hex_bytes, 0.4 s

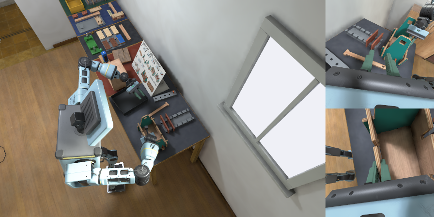R -141 1699 678, -25 86 44, 87 1 49, 8. L -175 1554 971, 66 47 -58, -66 0 -75, 30. Base. Camera 1791, 0 87 48, 100 0 0

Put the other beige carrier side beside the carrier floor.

7C380186A800800800FF8800800800800800800BA2800800800
